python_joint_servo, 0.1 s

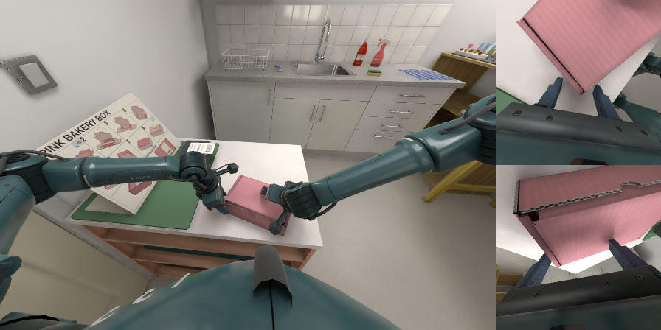R joints 101 22 -129 121 -143 62 -46, 446 -66 76, 59 10 -80, 14 96 22, 110. L joints 73 46 -94 114 -113 64 -2, 425 122 51, 17 -24 -96, -94 -31 -9, 58. Torso joints 401. Base. Head 6 43. Camera 111 8 534, 72 7 -69, 10 -100 0
right.servo_j([1.757, 0.380, -2.253, 2.109, -2.491, 1.090, -0.796])
right.gripper.move(0.110)
left.servo_j([1.269, 0.811, -1.635, 1.987, -1.965, 1.115, -0.027])
left.gripper.move(0.058)
torso.move(0.401)
base.move(0.000, 0.000, 0.000)
head.move(0.100, 0.758)

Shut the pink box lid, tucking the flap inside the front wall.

right.servo_j([1.746, 0.376, -2.256, 2.099, -2.499, 1.087, -0.795])
left.servo_j([1.237, 0.797, -1.648, 1.958, -1.998, 1.085, -0.030])
